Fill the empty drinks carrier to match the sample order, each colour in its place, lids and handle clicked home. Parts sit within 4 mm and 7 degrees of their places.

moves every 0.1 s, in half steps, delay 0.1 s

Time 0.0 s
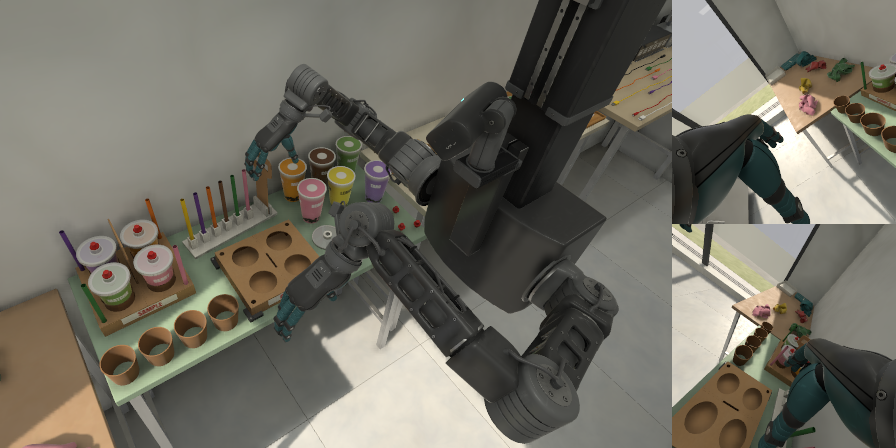C548 R471699477500600499417500444096t515488623i521606624m504606625r487607622e525710548 L495690368499600501582500557096t515512623i521394624m504394625r487393622e578664317

hold
R500496500 L500496500
R500484500e500484500 L500484500e500484500
R500470500e500468500 L500470500e500468500
R500456500e500456500 L500456500e500456500
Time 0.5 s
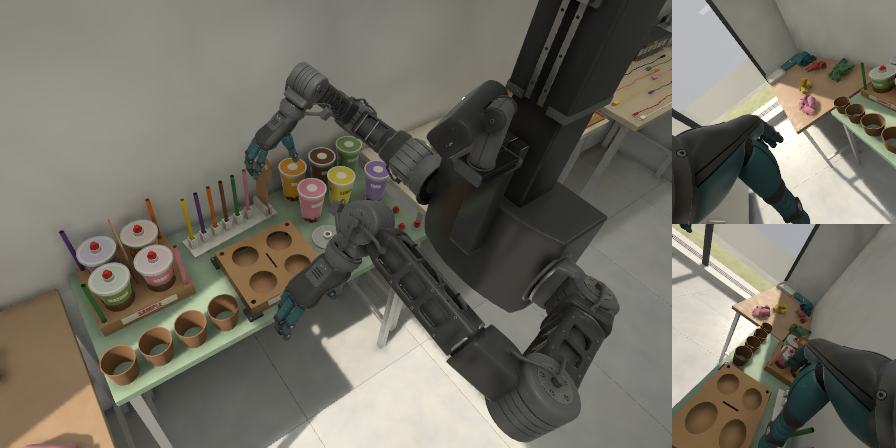C548 R471696477500600499418500443096t515488623i521606624m504606625r487607622e524709548 L495688368499600501582500557096t515512623i521394624m504394625r487393622e578663318

R500446500e494452499 L500446500e500452503
R500448500e494452499 L500448500e500454503
R498456501e497458500 L500456500e498460501
R500460500e500460500 L500460500e500460500
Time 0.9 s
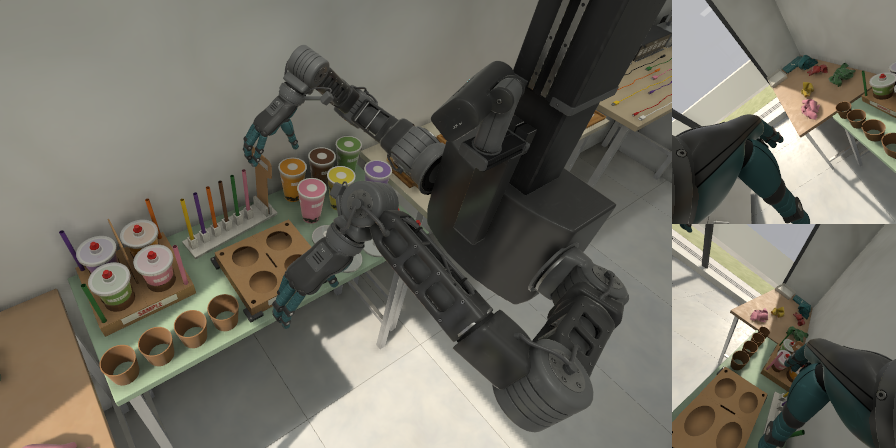C548 R471686477500600499417500444096t515488623i521606624m504606625r487607622e524699548 L495678368499600501582500557096t515512623i521394624m504394625r487393622e578653318

R500460500e500458500 L500458500e500458500
R500460500e500460500 L500460500e500460500
R500462500e500462500 L500464500e499462498
R500460500e502460499 L500462500e500460500
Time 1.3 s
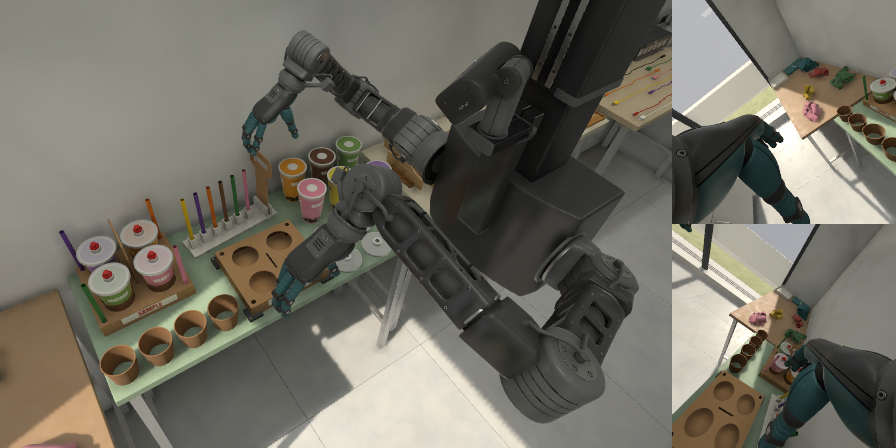C548 R471678477500600499417500443096t515488623i521606624m504606625r487607622e524691548 L495669368499600501582500557096t515512623i521394624m504394625r487393622e578645318

R500458500e500458500 L500458500e500458500
R500464500e503460500 L500462500e500460500
R500476500e508468501 L500474500e500466497
R500490500
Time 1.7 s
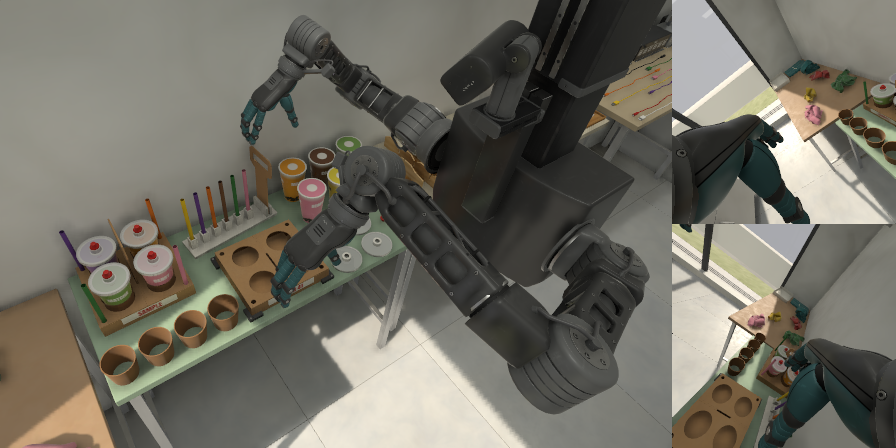C548 R471670477500600499418500443096t515488623i521606624m504606625r487607622e524683548 L495661368499600501582500557096t515512623i521394624m504394625r487393622e578637318

hold
hold
hold
hold
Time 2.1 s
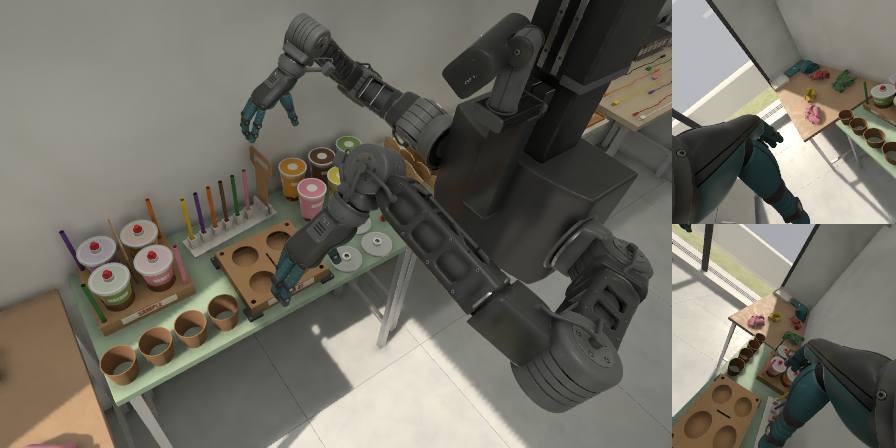C548 R471669477500600499418500443096t515488623i521606624m504606625r487607622e525681548 L495661368499600501582500557096t515512623i521394624m504394625r487393622e578635317

B500500499
B501500495
B502500488
B504500479
B506500471
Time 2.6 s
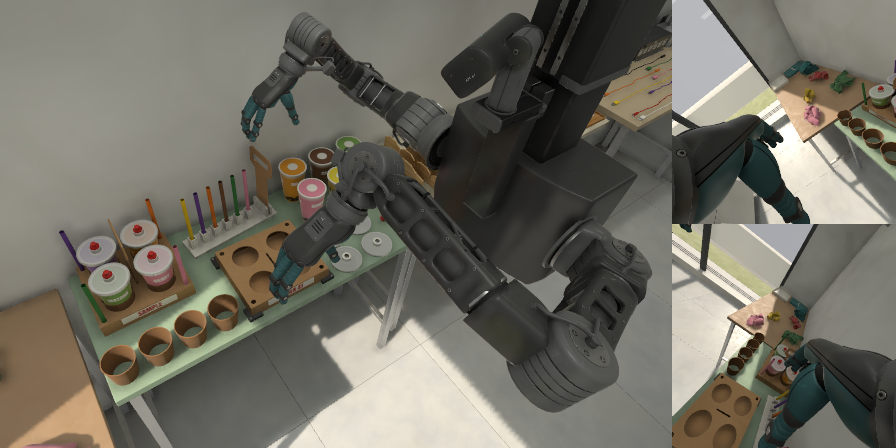C548 R472669479500600499417500445096t515488623i521606624m504606625r487607622e526681549 L494661370499600501583500556096t515512623i521394624m504394625r487393622e576635318

B507500463
B509501455
B510501448
B512501442
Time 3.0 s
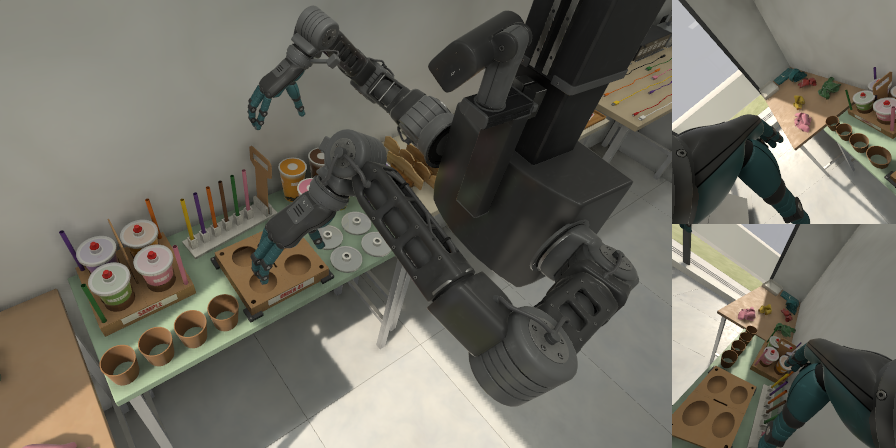C548 R475669490500600499411499453096t515488623i521606624m504606625r487607622e536681555 L486661379499600501588500547096t515512623i521394624m504394625r487393622e562635319

B513502437
B514503431
B515504426
B517505421
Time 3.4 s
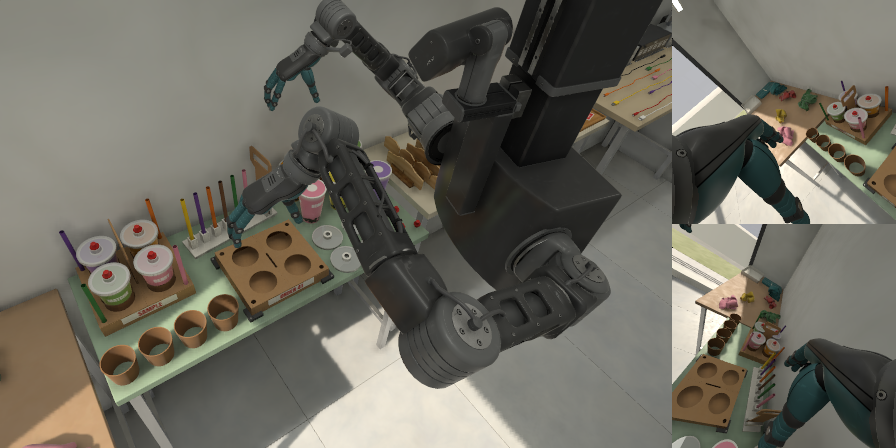C548 R483669508500600499405499470096t515488623i521606624m504606625r487607622e555681561 L474661397500600501595500530096t515512623i521394624m504394625r487393622e539635325

B518506418
B518508416
B517509414
B517510413
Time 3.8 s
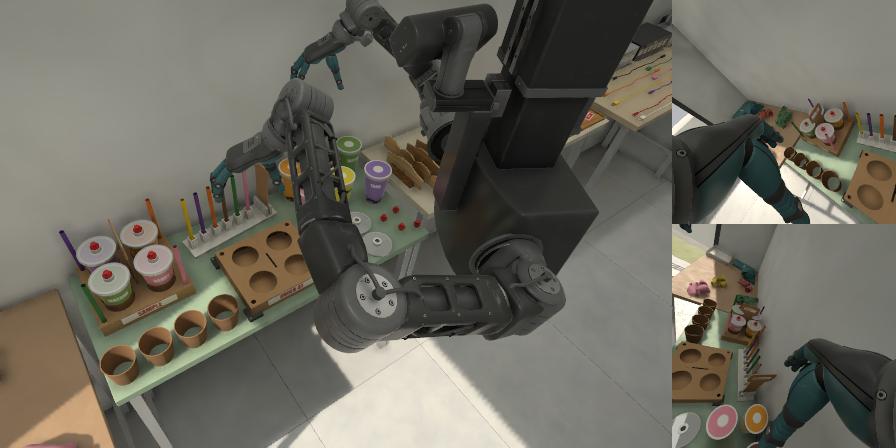C548 R499669528499600499400499493096t515488623i521606624m504606625r487607622e581681562 L464661422500600501600500507096t515512623i521394624m504394625r487393622e510635336

B517511412
B516512413
B515513414
B513514416
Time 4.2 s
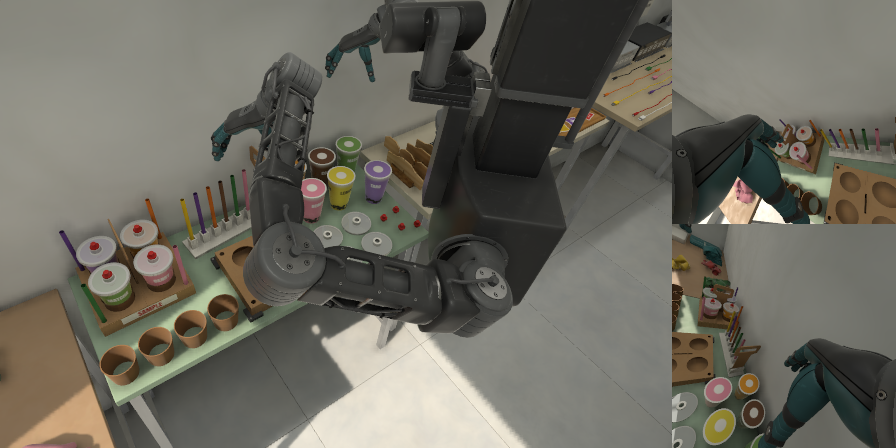C548 R522669542499600499402499518096t515488623i521606624m504606625r487607622e610681555 L462661448500600501598500482096t515512623i521394624m504394625r487393622e484635354

B512514419
B510513423
B509512427
B508512432
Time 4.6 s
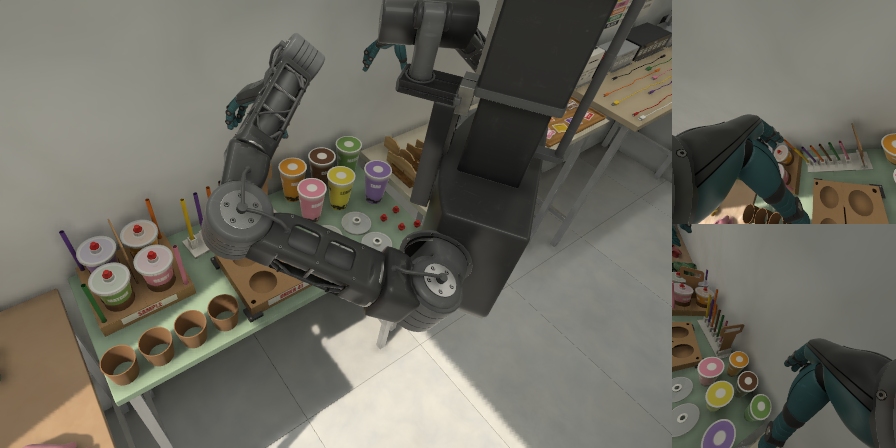C548 R546669548499600500409499541096t515488623i521606624m504606625r487607622e635681540 L466661471500600501592500460096t515512623i521394624m504394625r487393622e466635374

B506512438
B504510444
B504509450
B503507458
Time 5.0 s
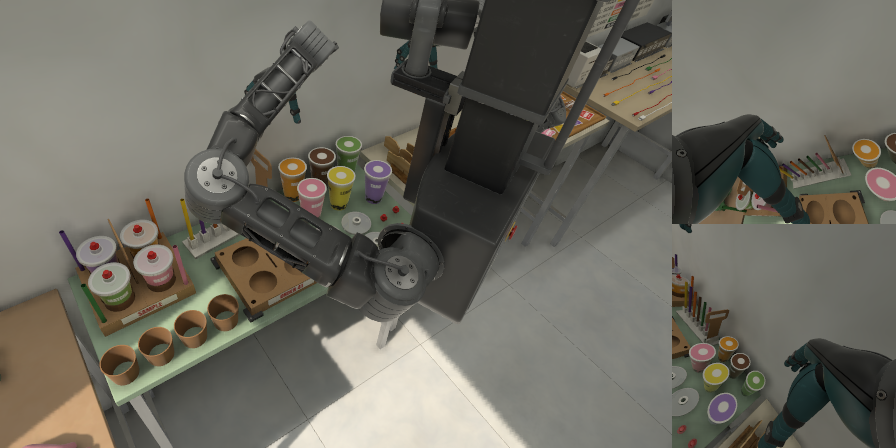C548 R567669548499600500418499557096t515488623i521606624m504606625r487607622e653681524 L474661487500600501583500444096t515512623i521394624m504394625r487393622e456635392

B502506465
B501504473
B501502481
B500501490
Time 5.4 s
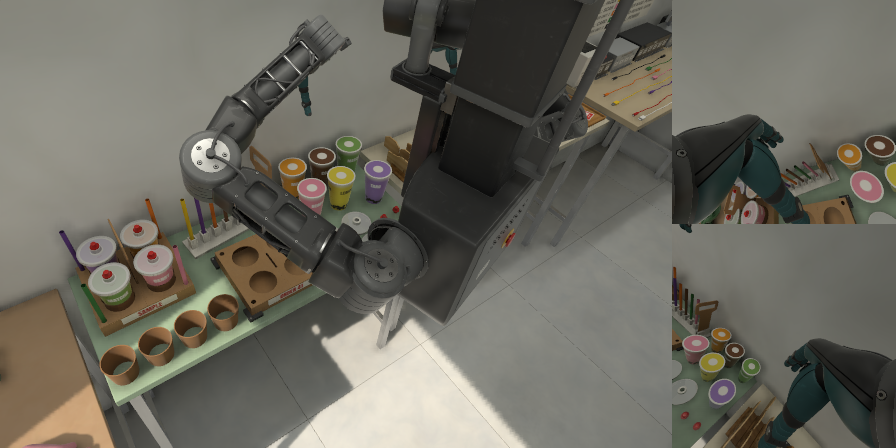C548 R580669546499600500424499565096t515488623i521606624m504606625r487607622e662681513 L481661495500600501576500435096t515512623i521394624m504394625r487393622e453635402

hold
hold
hold
hold
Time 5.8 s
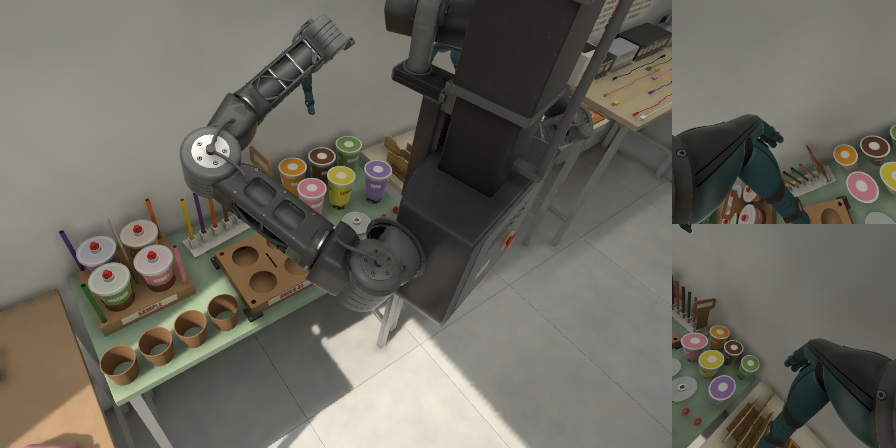C548 R582669546499600500425500567096t515488623i521606624m504606625r487607622e664681511 L482661497501600501575500434096t515512623i521394624m504394625r487393622e453635404

hold
E501500
E512502
E535505
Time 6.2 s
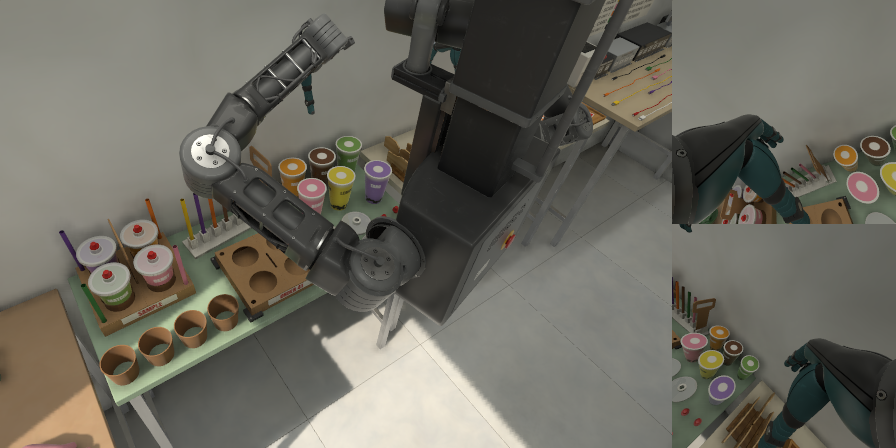C548 R582669546499600500425500566096t515488623i521606624m504606625r487607622e664681511 L482661497501600501575500434096t515512623i521394624m504394625r487393622e453635404

E566509
E598514
E627518
E648521
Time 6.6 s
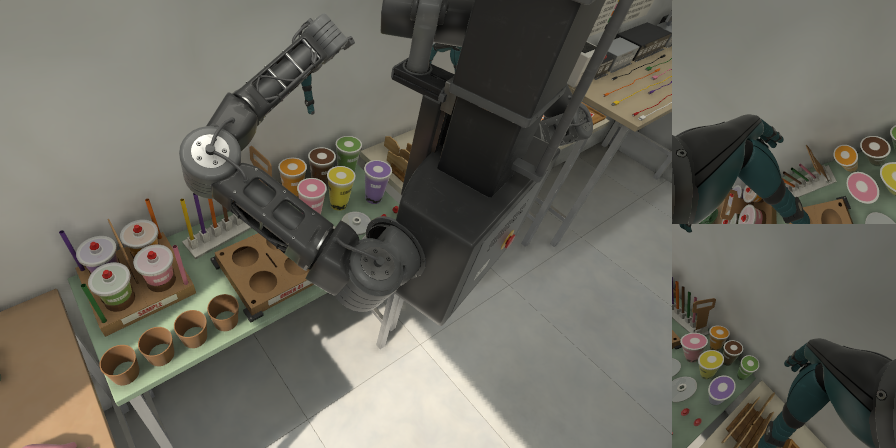C548 R582669546499600500425500567096t515488623i521606624m504606625r487607622e664681511 L482661497501600501575500434096t515512623i521394624m504394625r487393622e453635404

E661522
E665522
E659522
E644520
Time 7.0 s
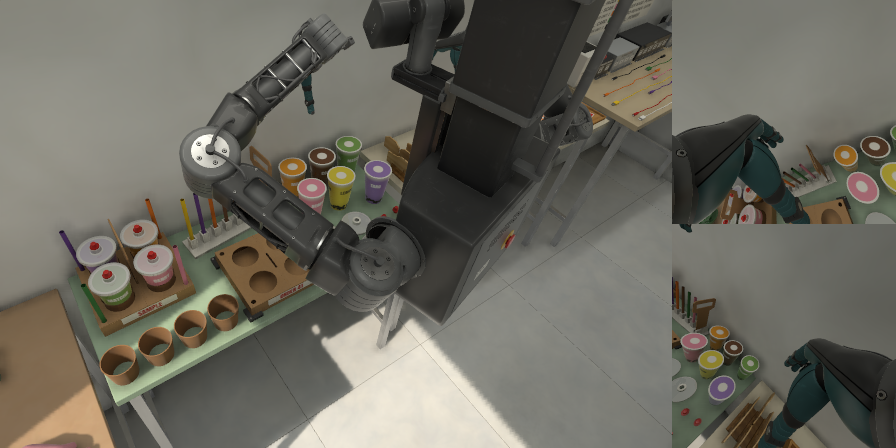C548 R582669546499600500425500567096t515488623i521606624m504606625r487607622e664681511 L482661497501600501575500434096t515512623i521394624m504394625r487393622e453635404

E620517
E590512
E555508
hold
